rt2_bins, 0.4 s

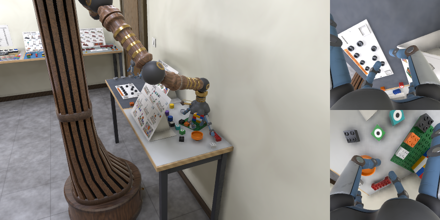R 599 -373 68, -1 6 -100, 98 18 0, 40, tips 0 -30 178, 142 0 161, 0 30 179, -142 0 161. L 484 551 119, 0 0 -100, 92 38 0, 40, tips 0 30 179, 146 0 157, 0 -30 178, -146 0 157. Base. Camera -114 -1546 864, 34 82 -45, 92 -38 0

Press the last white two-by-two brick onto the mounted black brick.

0 136 55 129 122 127 85 203 128 128 128 128 128 128 128 128 128 127 128 127 128 128 128 128 128 128 202 128 128 128 128 128 128 128 128 128 128 128 128 128 128 128
